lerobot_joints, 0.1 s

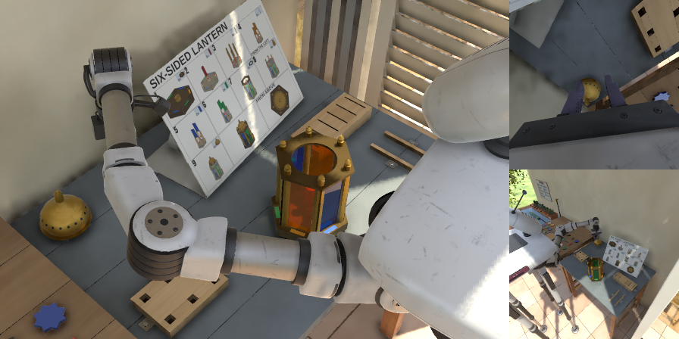R joints -43 101 86 82 83 96 83, 825 25 197, 3 5 -100, -85 53 0, 38. Torso joints 628. Base. Camera 74 600 1123, 41 -56 -72, -80 -60 1
{"j1.pos": -43.2, "j2.pos": 100.7, "j3.pos": 85.5, "j4.pos": 82.0, "j5.pos": 83.1, "j6.pos": 96.4, "j7.pos": 82.6, "grip.pos": 34, "t1.pos": 627.8, "forward.pos": 0.0, "left.pos": 0.0, "turn_left.pos": 0.0}

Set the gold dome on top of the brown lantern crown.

{"j1.pos": -39.2, "j2.pos": 98.9, "j3.pos": 87.4, "j4.pos": 68.9, "j5.pos": 84.7, "j6.pos": 95.6, "j7.pos": 92.0, "grip.pos": 34, "t1.pos": 627.8, "forward.pos": 0.0, "left.pos": 0.0, "turn_left.pos": 0.0}
